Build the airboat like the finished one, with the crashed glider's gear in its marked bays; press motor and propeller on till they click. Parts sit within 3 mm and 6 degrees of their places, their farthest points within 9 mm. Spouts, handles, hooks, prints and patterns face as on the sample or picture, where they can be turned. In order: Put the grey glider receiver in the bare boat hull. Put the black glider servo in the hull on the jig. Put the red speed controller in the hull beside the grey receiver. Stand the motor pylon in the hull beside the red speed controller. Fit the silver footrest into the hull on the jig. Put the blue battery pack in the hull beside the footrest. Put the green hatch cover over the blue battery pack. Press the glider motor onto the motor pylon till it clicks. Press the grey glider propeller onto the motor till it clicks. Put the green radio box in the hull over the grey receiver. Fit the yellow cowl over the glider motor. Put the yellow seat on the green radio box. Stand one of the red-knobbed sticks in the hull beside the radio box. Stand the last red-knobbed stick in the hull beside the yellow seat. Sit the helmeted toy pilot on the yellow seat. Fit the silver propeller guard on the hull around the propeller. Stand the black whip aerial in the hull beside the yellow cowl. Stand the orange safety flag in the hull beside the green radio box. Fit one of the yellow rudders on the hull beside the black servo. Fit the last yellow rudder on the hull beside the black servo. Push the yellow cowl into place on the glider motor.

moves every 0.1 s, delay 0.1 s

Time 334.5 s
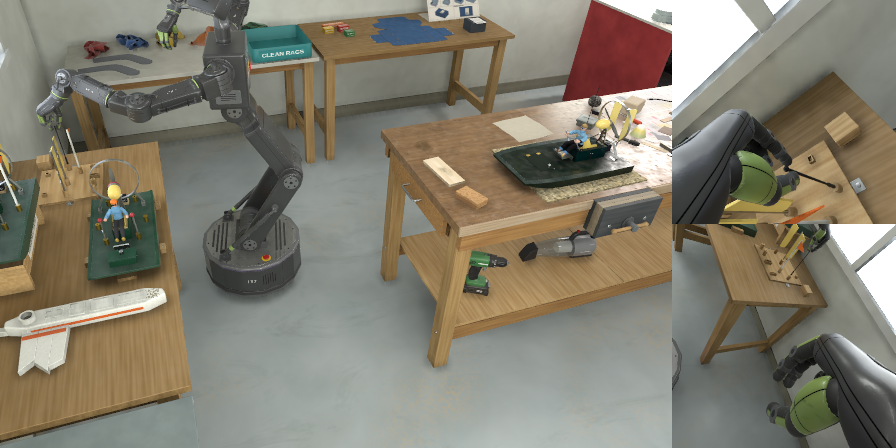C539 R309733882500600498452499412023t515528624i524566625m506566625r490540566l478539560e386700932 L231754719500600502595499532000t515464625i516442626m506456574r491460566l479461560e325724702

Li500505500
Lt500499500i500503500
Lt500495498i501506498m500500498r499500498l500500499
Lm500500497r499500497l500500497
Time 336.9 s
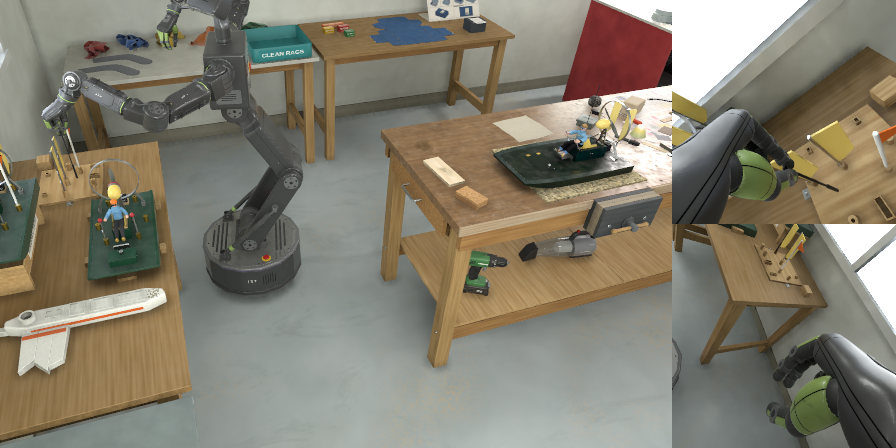C539 R309733882500600498452499412023t515528624i524566625m506566625r490540566l478539560e386700932 L254742686499600502595500532000t515461625i516447626m506456568r490459560l478459555e345722681

L533494448500497500500e534495482
L533493448500492500500e530495486
L532493447500487499500
L532492448500483499500
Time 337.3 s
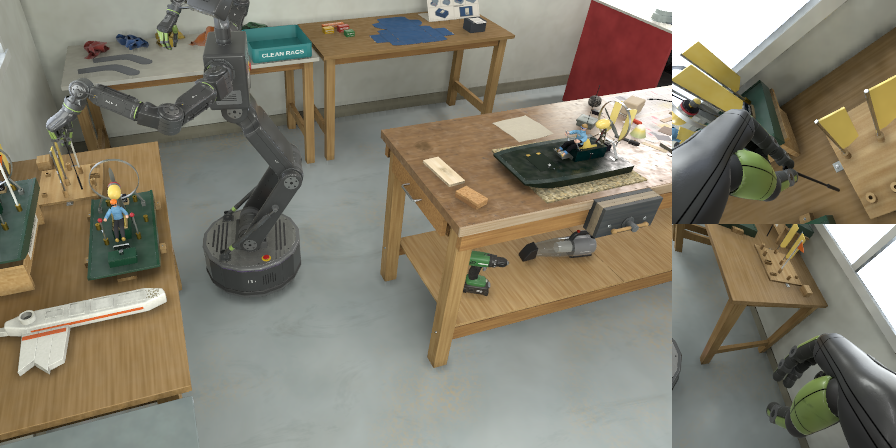C539 R309733882500600498452499412023t515528624i524566625m506566625r490540566l478539560e386701932 L268740664499600502592500540000t515461625i516447626m506456568r490459560l478459555e360720673

L532493448500481500500
L532491448500481500500
L533492448500482500500
L533492449500483500500
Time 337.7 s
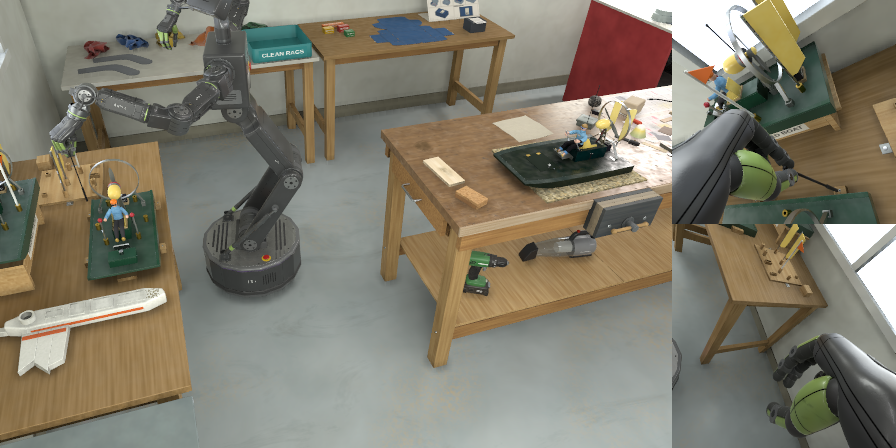C539 R309733882500600498452499412023t515528624i524566625m506566625r490540566l478539560e386701932 L281737641499600502578499563000t515461625i516447626m506456568r490459560l478459555e368718670

L533494450500486499500t502493498m500500499r500499499
L531497453499492499500
L529500458
L522504470
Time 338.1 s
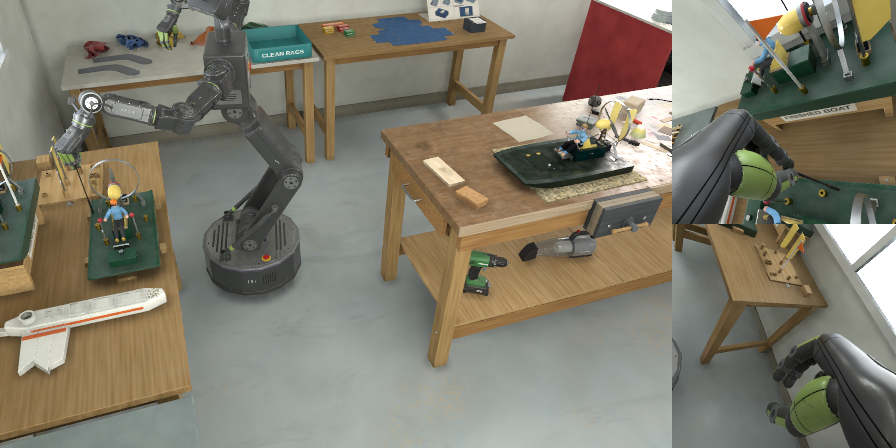C539 R309733882500600498452499412023t515528624i524566625m506566625r490540566l478539560e386701932 L294736620500600502566499575000t515461625i516447626m506456567r490458560l478459554e373717668

L514507482
L507505492
L503501498
hold
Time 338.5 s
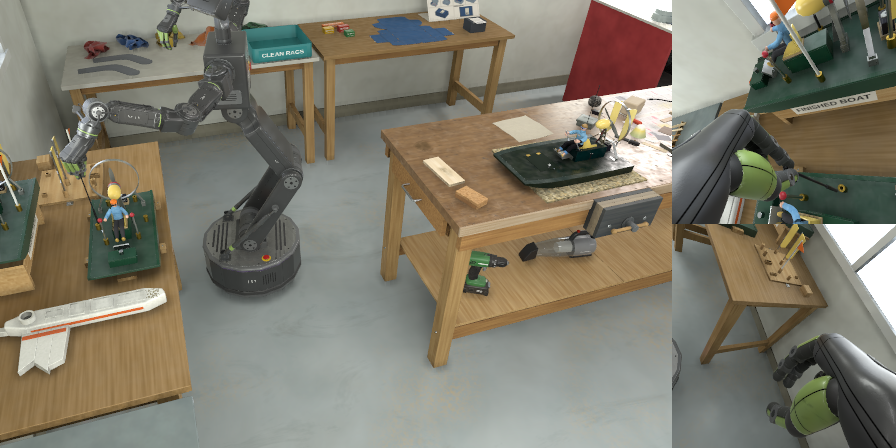C539 R309733882500600498452499412023t515528624i524566625m506566625r490540566l478539560e386701932 L299738612499600502567499575000t515461625i516447626m506456567r490458560l478459554e375717668

hold
hold
hold
L500499502
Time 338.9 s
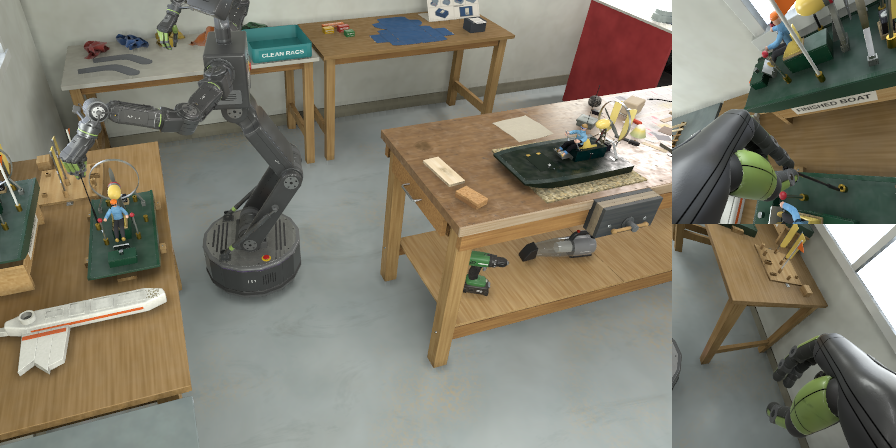C539 R309733882500600498452499412023t515528624i524566625m506566625r490540566l478539560e386701932 L299738612499600502566499575000t515461625i516447626m506456567r490458560l478459554e375717668

hold
L500498502
hold
hold
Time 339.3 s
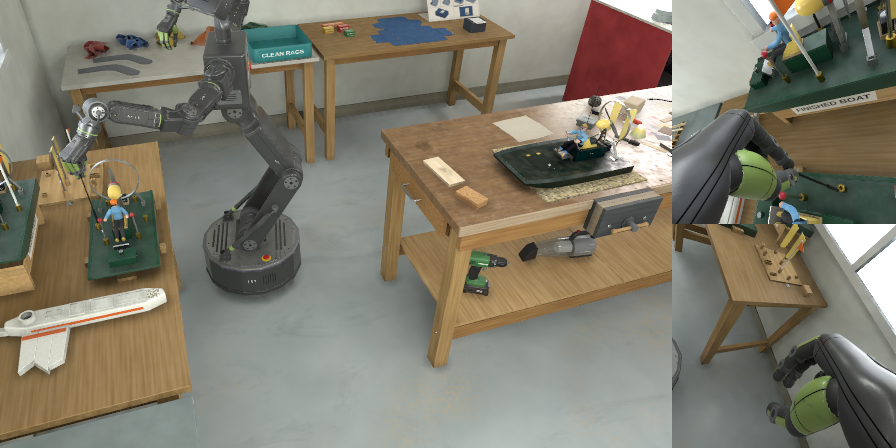C539 R309733882500600498452499412023t515528624i524566625m506566625r490540566l478539560e386701932 L299738613499600502566499575000t515461625i516447626m506456567r490458560l478459554e375717668

hold
L498500502
L496501503
L497501503
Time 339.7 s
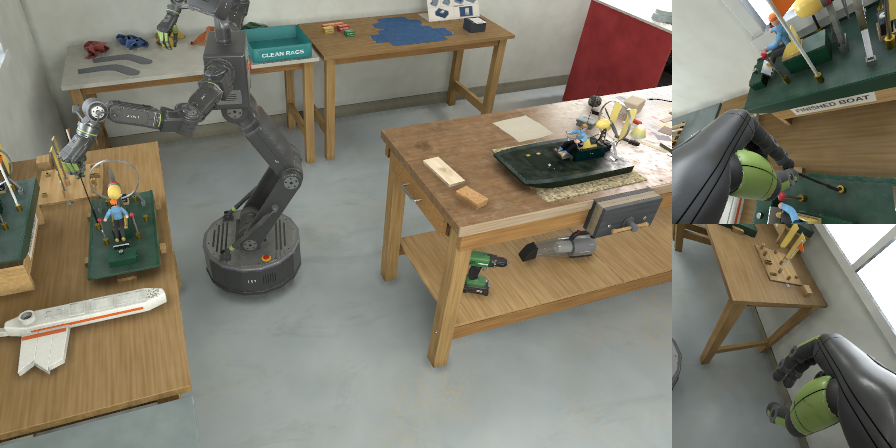C539 R309733882500600498452499412023t515528624i524566625m506566625r490540566l478539560e386701932 L298739613499600502566499575000t515461625i516447626m506456567r490458560l478459554e375717668

L499501502
hold
hold
L501499501500500501500
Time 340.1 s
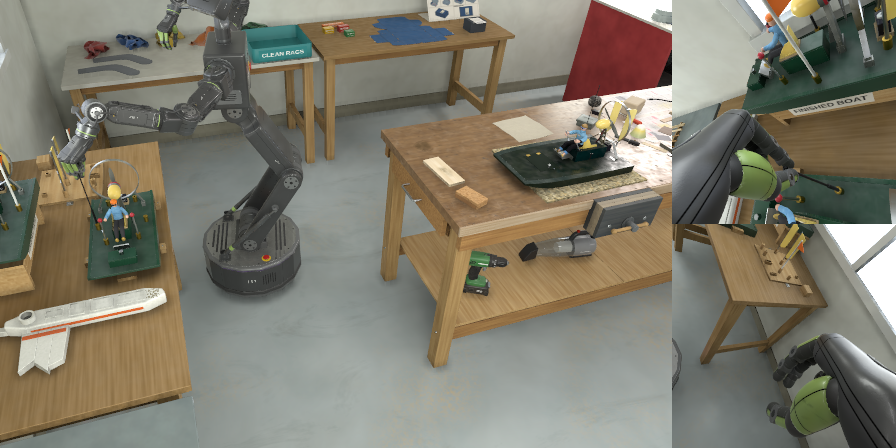C539 R309733882500600498452499412023t515528624i524566625m506566625r490540566l478539560e386701932 L298740613499600502566499575000t515461625i516447626m506456567r490458560l478459554e375717668

hold
hold
L501499500
L502500499
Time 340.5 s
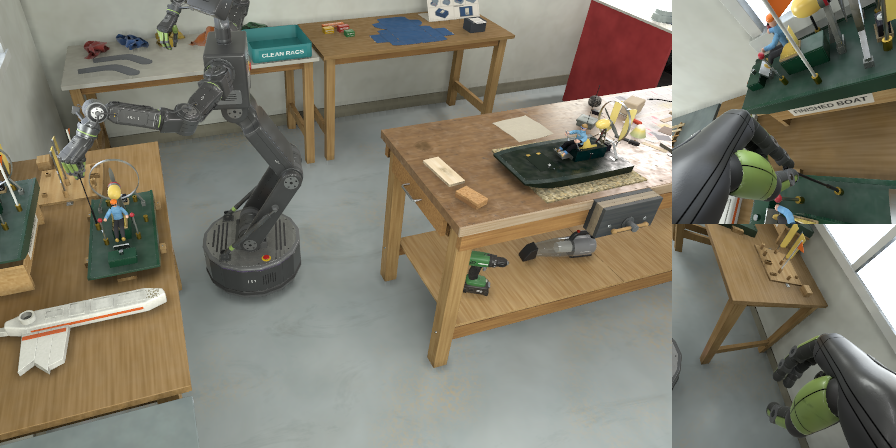C539 R309733882500600498452499412023t515528624i524566625m506566625r490540566l478539560e386701932 L298740614499600502566500575000t515461625i516447626m506456567r490458560l478459554e375717668

hold
hold
L501499501
hold
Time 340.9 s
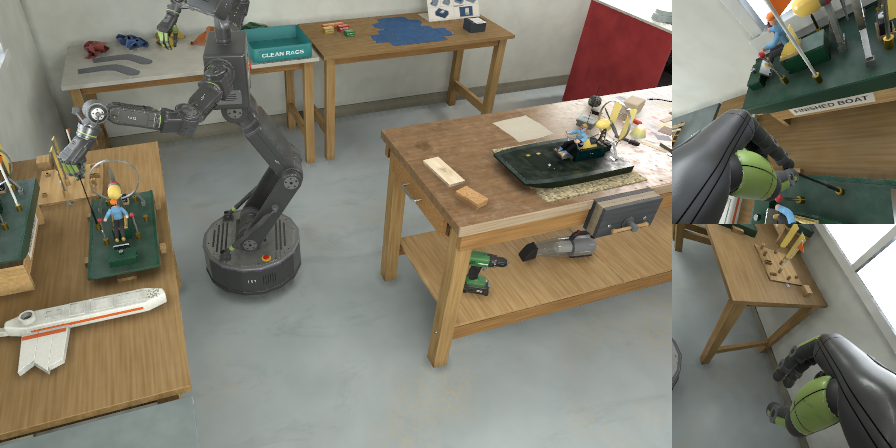C539 R309733882500600498452499412023t515528624i524566625m506566625r490540566l478539560e386701932 L298740613499600502566500575000t515461625i516447626m506456567r490458560l478459554e375718668

hold
L501499502
L501500503
hold
hold
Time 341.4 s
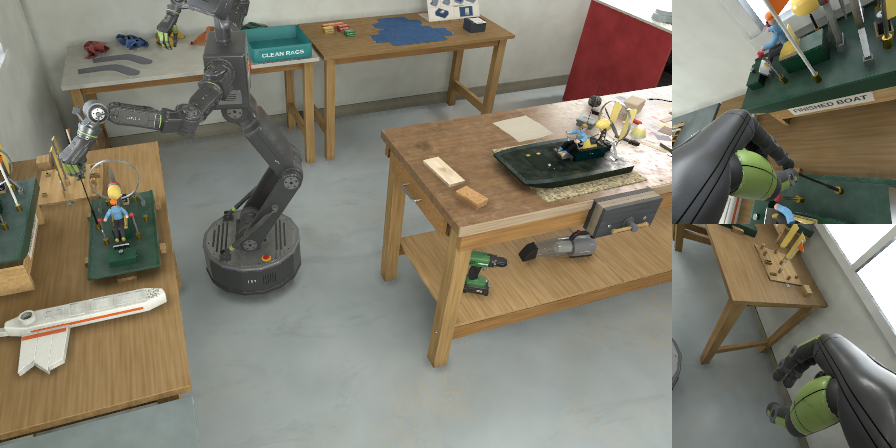C539 R309733882500600498452499412023t515528624i524566625m506566625r490540566l478539560e386701932 L298740614499600502567500575000t515461625i516447626m506456567r490458560l478459554e376718668

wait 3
L501500500
L501501501
L501502501
hold
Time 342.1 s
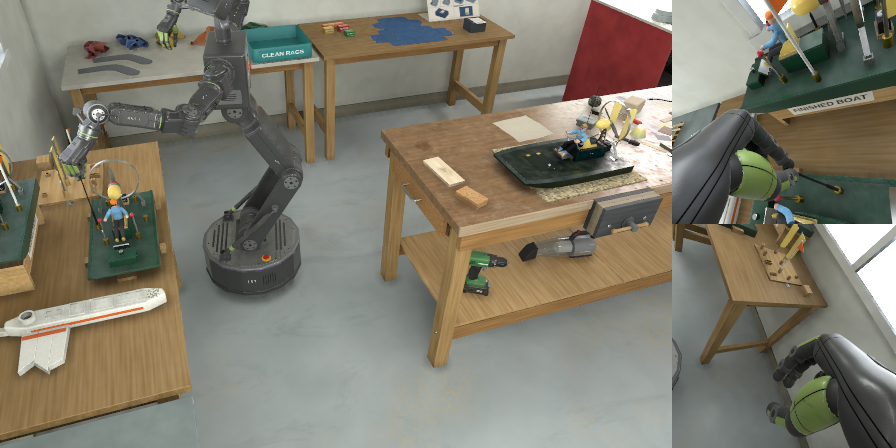C539 R309733882500600498452499412023t515528624i524566625m506566625r490540566l478539560e386701932 L298741614499600502566500575000t515461625i516447626m506456567r490458560l478459554e376718668

hold
hold
hold
hold
L501500500
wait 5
L501500501
L502502501500500501500
